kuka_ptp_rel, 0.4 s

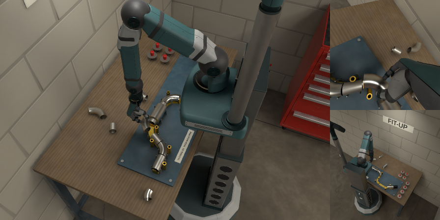R joints -11 49 132 -1 6, 335 71 968, -60 -5 -80, 80 6 -60, 18, tips 15 23 124, 16 68 125, 6 45 63. Torso joints 880. Base. Camera 14 849 2162, 16 -58 -80, -96 -27 0

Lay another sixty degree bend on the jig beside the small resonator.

PTP_REL {A1 2.27, A2 3.40, A3 0.83, A4 -4.31, A5 -3.75}
GRIP(3.0)
